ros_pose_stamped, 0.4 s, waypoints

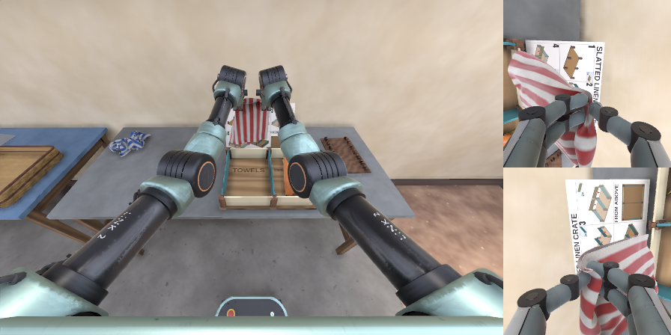R 842 -63 394, 76 0 -65, -65 1 -76, 0, tips 0 -4 142, 12 8 145, -12 8 144. L 842 57 394, 76 0 -65, 65 0 76, 1, tips 0 10 144, 12 -8 144, -12 -9 144. Base. Head 0 48. Camera 132 0 748, 67 0 -74, 0 -100 0
right_pose: {position: {x: 0.8422, y: -0.0629, z: 0.3937}, orientation: {x: -0.639, y: 0.647, z: -0.293, w: 0.296}}
right_gripper: {position: 0.0000}
right_thumb: {thumb_x: 0.0000, thumb_y: -0.0043, thumb_z: 0.1417}
right_index: {index_x: 0.0115, index_y: 0.0075, index_z: 0.1448}
right_middle: {middle_x: -0.0115, middle_y: 0.0075, middle_z: 0.1443}
left_pose: {position: {x: 0.8423, y: 0.0566, z: 0.3937}, orientation: {x: 0.642, y: 0.643, z: 0.294, w: 0.295}}
left_gripper: {position: 0.0013}
left_thumb: {thumb_x: 0.0000, thumb_y: 0.0102, thumb_z: 0.1439}
left_index: {index_x: 0.0115, index_y: -0.0076, index_z: 0.1444}
left_middle: {middle_x: -0.0115, middle_y: -0.0088, middle_z: 0.1444}
base: {forward: 0.0000, left: 0.0000, turn_left: 0.000}
head: {pan: -0.001, tilt: 0.838}

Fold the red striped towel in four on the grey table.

right_pose: {position: {x: 0.8419, y: -0.0630, z: 0.3675}, orientation: {x: -0.639, y: 0.647, z: -0.293, w: 0.296}}
right_thumb: {thumb_x: 0.0000, thumb_y: 0.0158, thumb_z: 0.1290}
right_index: {index_x: 0.0115, index_y: -0.0109, index_z: 0.1356}
right_middle: {middle_x: -0.0115, middle_y: -0.0101, middle_z: 0.1354}
left_pose: {position: {x: 0.8431, y: 0.0571, z: 0.3685}, orientation: {x: 0.642, y: 0.643, z: 0.295, w: 0.296}}
left_gripper: {position: 0.0000}
left_thumb: {thumb_x: 0.0000, thumb_y: -0.0144, thumb_z: 0.1289}
left_index: {index_x: 0.0115, index_y: 0.0105, index_z: 0.1349}
left_middle: {middle_x: -0.0115, middle_y: 0.0088, middle_z: 0.1362}
